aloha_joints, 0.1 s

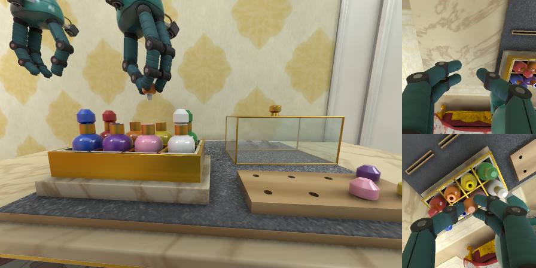R joints 151 24 -87 79 -57 93 25, 408 119 972, -5 -9 -99, -49 -86 10, 10, tips 0 -14 144, 12 14 146, -12 13 146. L joints 145 98 -90 99 -67 106 -56, 465 373 1021, 1 -1 -100, 0 -100 1, 22, tips 0 20 145, 12 -19 146, -12 -19 147. Torso joints 338. Base. Head 5 8. Camera 181 8 918, 99 9 -14, 9 -100 0
[2.530, 1.704, -1.562, 1.735, -1.176, 1.854, -0.975, 0.17, 0.000, 0.020, 0.145, 0.012, -0.019, 0.146, -0.012, -0.019, 0.147, 2.629, 0.412, -1.511, 1.370, -0.991, 1.619, 0.430, 0.08, 0.000, -0.014, 0.144, 0.012, 0.014, 0.146, -0.012, 0.013, 0.146, 0.338, 0.000, 0.000, 0.000, 0.087, 0.140]

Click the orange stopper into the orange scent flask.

[2.530, 1.703, -1.562, 1.736, -1.175, 1.854, -0.973, 0.18, 0.000, 0.019, 0.145, 0.012, -0.020, 0.146, -0.012, -0.019, 0.147, 2.625, 0.314, -1.514, 1.228, -1.009, 1.631, 0.390, 0.00, 0.000, 0.017, 0.126, 0.012, -0.012, 0.133, -0.012, -0.012, 0.133, 0.338, 0.000, 0.000, 0.000, 0.086, 0.139]
